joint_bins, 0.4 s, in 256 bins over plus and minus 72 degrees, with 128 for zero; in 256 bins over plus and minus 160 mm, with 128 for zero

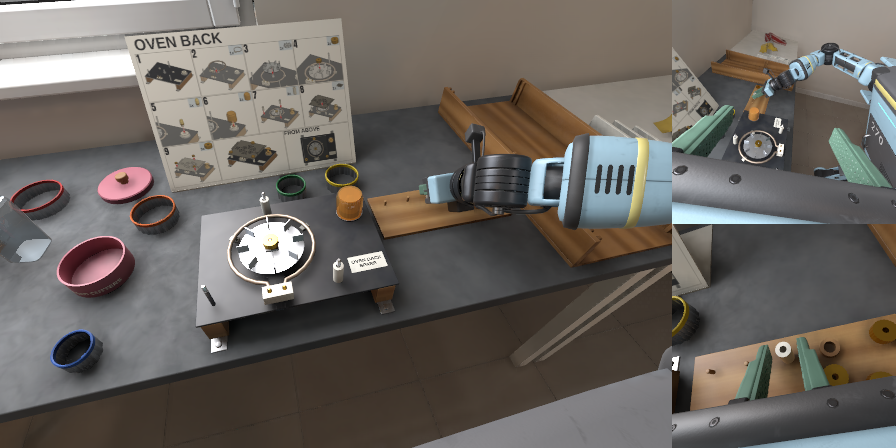R joints 114 60 -108 105 -146 46 76, 624 -335 838, 72 -1 -69, -2 -100 -1, 30. L joints 97 42 -19 92 -57 91 -32, 499 209 1220, 0 -95 -33, -100 0 0, 110. Torso joints 385. Base. Head -14 49. Camera 198 -19 1285, 64 -16 -75, -25 -97 0

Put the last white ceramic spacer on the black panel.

128 128 128 128 128 128 128 0 128 128 128 128 128 128 128 255 128 128 128 128 128 128
